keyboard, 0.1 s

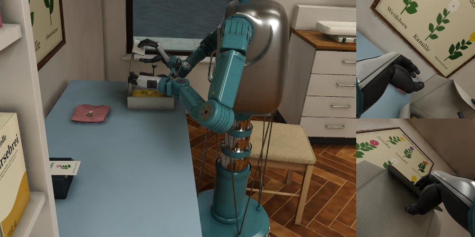R -151 471 1649, -99 12 -6, -12 -99 -1, 52, tips 15 15 124, 21 81 125, 4 81 125. L -147 501 1427, -47 4 88, 88 0 47, 24, tips 15 -27 124, 21 -67 125, 4 -66 125. Base. Camera 710, 2 44 90, 100 -5 0

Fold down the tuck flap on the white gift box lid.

R> f2 x15 middle 0 -1 0
